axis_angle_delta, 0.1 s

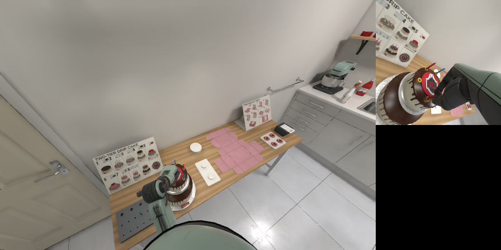R 441 179 1070, 15 -24 -96, 98 20 10, 0, tips 19 46 149, 22 67 151, 8 53 81, -13 50 73. Base. Head 13 42. Camera 112 19 1816, 72 17 -67, 22 -97 0

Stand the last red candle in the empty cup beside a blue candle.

position: 0.0 0.0 -0.2; rotation: 0.98 -0.18 0.05 0.1; thumb: 0.1 0.6 -0.2; index: 0.1 -0.6 -0.2; middle: 0.0 0.0 0.0; ring: 0.0 0.0 0.0
base: 0.0 0.0 0.0
head: -0.1 0.0
